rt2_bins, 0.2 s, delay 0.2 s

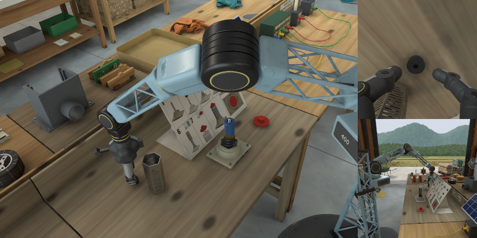R 810 -285 56, 0 0 -100, -1 -100 0, 53, tips 0 -39 175, 30 124 157, 0 37 178, -30 124 157. Base. Camera 698 495 927, -8 -76 -64, -98 18 -9

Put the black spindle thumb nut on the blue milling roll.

0 130 131 120 128 128 131 169 128 129 128 128 128 128 128 127 128 128 128 128 128 128 128
